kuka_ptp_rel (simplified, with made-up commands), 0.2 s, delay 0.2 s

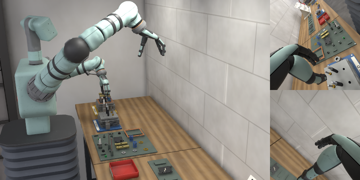R joints 130 79 -96 89 -106 95 -172, 484 -282 1464, 0 0 -100, 100 0 0, 81, tips 13 -10 103, 18 89 104, 3 90 105. L joints 8 64 4 106 128 -101 -20, 369 368 1094, 0 0 -100, -35 94 0, 34, tips 13 -15 105, 20 -61 106, 5 -61 105. Torso joints 405. Base. Camera 85 -1639 1756, 22 93 -30, 97 -24 -3

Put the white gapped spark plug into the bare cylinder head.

R: PTP_REL {A1 -0.11, A2 0.05, A3 0.01, A4 0.14, A5 -0.01, A6 -0.13, A7 0.12}
L: PTP_REL {A1 -0.12, A2 -2.73, A3 -2.66, A4 4.86, A5 -10.49, A6 4.65, A7 10.31}
L: GRIP(26.6)
L: SET_thumb({thumb_x 0.1, thumb_y -3.1, thumb_z 0.0})
L: SET_index({index_x 0.0, index_y 0.3, index_z 0.0})
L: SET_middle({middle_x 0.0, middle_y 0.7, middle_z -0.1})
SET_torso({t1 0.8})
